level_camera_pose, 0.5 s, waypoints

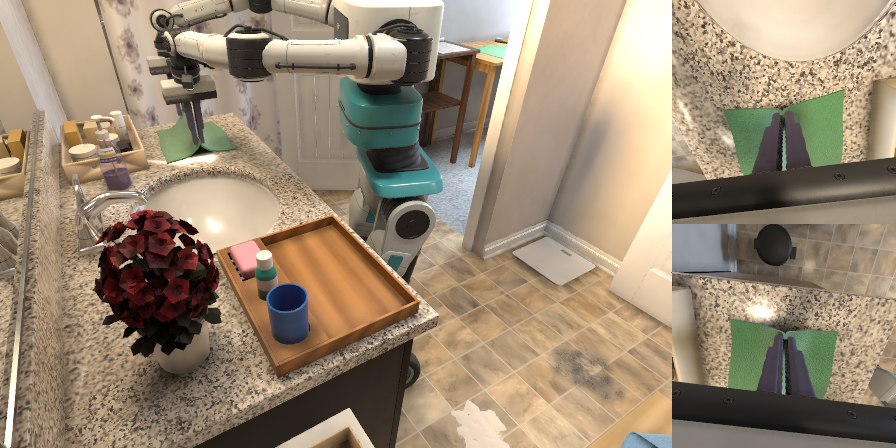R -491 455 1275, 4 99 -9, 89 0 46, 5. L -386 464 1077, -5 99 9, -89 0 -46, 6. Base. Camera 514, 0 57 82, 100 0 0
R377614569504599491589500546005 L404616519495599509411500454006 B500500500

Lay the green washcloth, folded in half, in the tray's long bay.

R390591562500600490592504538006 L409593512494599508409498458007
